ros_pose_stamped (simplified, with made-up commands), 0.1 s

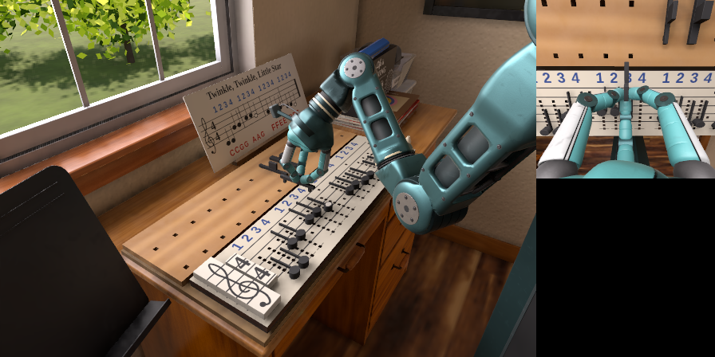R 273 -365 95, 15 -16 -98, -96 -27 -10, 4, tips 0 -9 152, 10 6 151, -9 5 151. Base. Camera 432 315 528, -11 -84 -53, -99 15 -3
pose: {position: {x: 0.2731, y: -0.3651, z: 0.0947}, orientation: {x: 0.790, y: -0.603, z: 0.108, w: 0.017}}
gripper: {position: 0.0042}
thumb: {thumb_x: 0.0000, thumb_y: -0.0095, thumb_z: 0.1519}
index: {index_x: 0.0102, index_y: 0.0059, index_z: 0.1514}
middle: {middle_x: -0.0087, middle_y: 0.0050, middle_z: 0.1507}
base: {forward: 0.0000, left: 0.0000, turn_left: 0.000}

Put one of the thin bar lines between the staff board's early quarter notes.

pose: {position: {x: 0.2830, y: -0.3105, z: 0.0936}, orientation: {x: 0.791, y: -0.602, z: 0.107, w: 0.014}}
gripper: {position: 0.0000}
thumb: {thumb_x: 0.0000, thumb_y: 0.0015, thumb_z: 0.1459}
index: {index_x: -0.0018, index_y: -0.0021, index_z: 0.1434}
middle: {middle_x: 0.0014, middle_y: -0.0020, middle_z: 0.1437}
